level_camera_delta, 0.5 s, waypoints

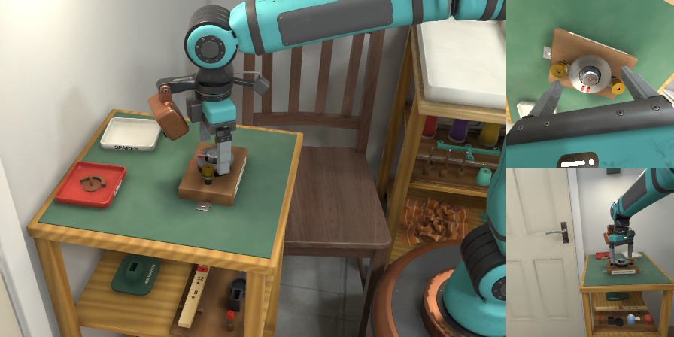R -52 615 856, 0 100 0, 36 0 -93, 100. Camera 1523, 2 61 79, 100 -3 0

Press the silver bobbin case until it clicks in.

R520450500500499500500
